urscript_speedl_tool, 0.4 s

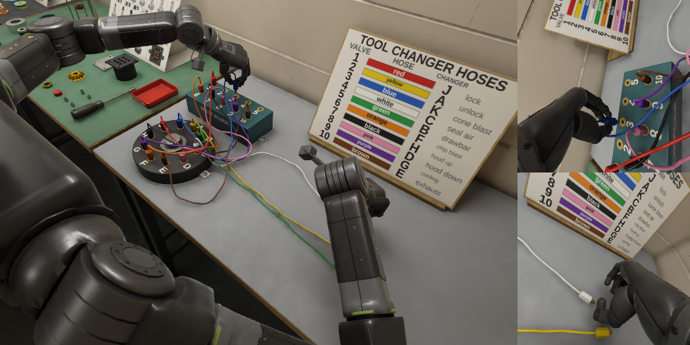R 212 589 427, 0 100 1, 82 -1 58, 15, tips 17 26 107, 17 68 108, 6 43 74, -10 40 66, -21 39 60. L -66 519 862, -1 94 34, -100 1 -6, 7, tips 15 -33 124, 25 -57 126, 7 -55 126, -10 -42 56, -22 -41 51. Base. Camera 645, 0 73 68, 100 0 0

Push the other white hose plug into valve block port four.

speedl(in_tool([-0.003, 0.000, 0.028, 0.00, -0.01, 0.00]), a=5) # right
rq_move(216) # right
set_thumb([0.000, 0.000, 0.000]) # right
set_index([0.000, 0.000, 0.000]) # right
set_middle([0.000, 0.000, 0.000]) # right
set_ring([0.000, 0.000, 0.000]) # right
set_little([0.000, 0.000, 0.000]) # right
speedl(in_tool([0.002, 0.001, 0.003, 0.00, 0.00, 0.00]), a=5) # left
rq_move(255) # left
set_thumb([0.000, 0.000, 0.000]) # left
set_index([0.000, 0.000, 0.000]) # left
set_middle([0.000, 0.000, 0.000]) # left
set_ring([0.000, 0.000, 0.000]) # left
set_little([0.000, 0.000, 0.000]) # left
set_base([0.000, 0.000, 0.000])
